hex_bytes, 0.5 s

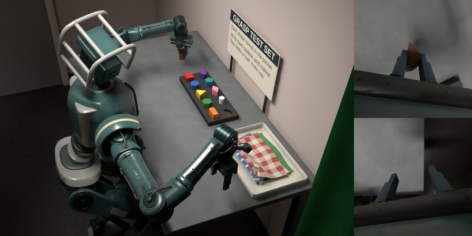R 150 1083 923, -2 100 2, 49 2 -87, 65. L 36 1174 1882, 9 96 25, 93 1 -37, 25. Base. Camera 1247, 0 66 75, 100 0 0

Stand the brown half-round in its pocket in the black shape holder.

800800800800800800694800800800800800800FEE7FC4A4802
